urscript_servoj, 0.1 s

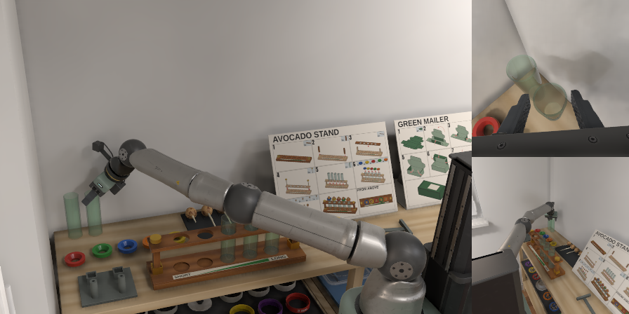R joints 30 78 -73 31 -96 -54 -23, 674 -599 132, 49 -42 -76, -64 -77 1, 55. Torso joints 458. Base. Camera 764 865 985, -30 -84 -45, -95 33 3
servoj([0.5166, 1.3620, -1.2763, 0.5328, -1.6745, -0.9405, -0.4098])
rq_move(127)
set_torso([0.458])
set_base([0.000, 0.000, 0.0000])

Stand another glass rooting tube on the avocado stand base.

servoj([0.5195, 1.3642, -1.2756, 0.5276, -1.6740, -0.9391, -0.4080])
set_base([0.000, 0.000, 0.0001])
